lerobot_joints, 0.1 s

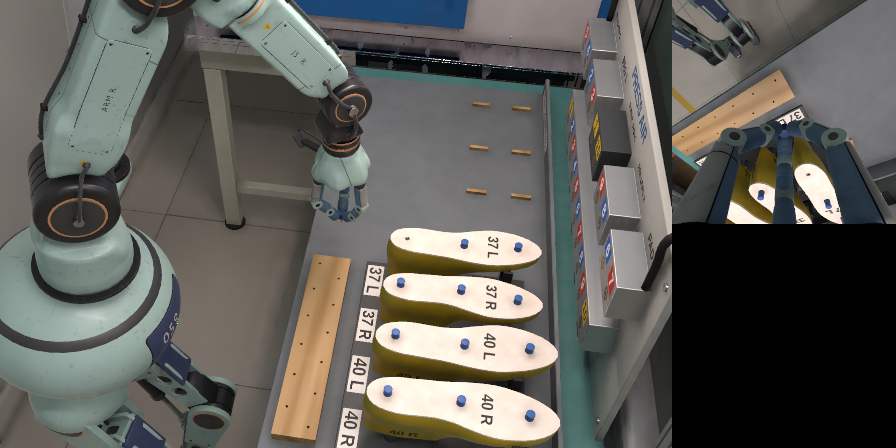R joints -28 15 124 -6 35 2, 338 182 179, 1 1 -100, 87 50 1, 7, tips 0 -11 146, 10 6 146, -10 6 146. Torso joints 287. Base. Camera 473 -718 1137, -11 67 -74, 99 16 0
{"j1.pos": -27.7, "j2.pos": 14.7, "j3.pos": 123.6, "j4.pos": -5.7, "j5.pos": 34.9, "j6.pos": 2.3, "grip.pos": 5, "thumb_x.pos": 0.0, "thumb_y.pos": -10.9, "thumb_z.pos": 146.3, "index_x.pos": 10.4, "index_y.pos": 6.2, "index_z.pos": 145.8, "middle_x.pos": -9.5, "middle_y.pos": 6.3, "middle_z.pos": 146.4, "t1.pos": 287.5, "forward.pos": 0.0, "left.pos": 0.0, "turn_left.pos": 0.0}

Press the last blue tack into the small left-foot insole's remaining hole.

{"j1.pos": -24.7, "j2.pos": 16.0, "j3.pos": 115.9, "j4.pos": -4.6, "j5.pos": 41.3, "j6.pos": -1.8, "grip.pos": 0, "thumb_x.pos": 0.0, "thumb_y.pos": 3.4, "thumb_z.pos": 138.8, "index_x.pos": -5.1, "index_y.pos": -2.3, "index_z.pos": 135.8, "middle_x.pos": 7.9, "middle_y.pos": -4.7, "middle_z.pos": 134.5, "t1.pos": 287.4, "forward.pos": 0.0, "left.pos": 0.1, "turn_left.pos": 0.0}
